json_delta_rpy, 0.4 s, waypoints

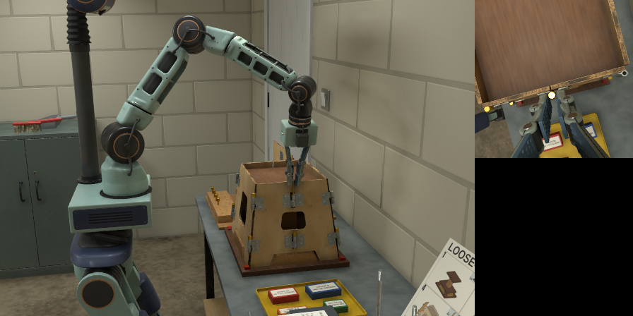R 525 -36 289, -2 22 -98, 100 0 -2, 11. Base. Camera 115 -1492 742, 16 96 -25, 99 -17 -2

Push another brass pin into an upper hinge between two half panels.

{"arm": {"position": {"x": 0.2, "y": -0.4, "z": -8.2}, "rotation": {"roll": 0.2, "pitch": -0.7, "yaw": -0.1}, "grip": 0.00}, "base": {"forward": 0.0, "left": -0.2, "turn_left": 0.0}}
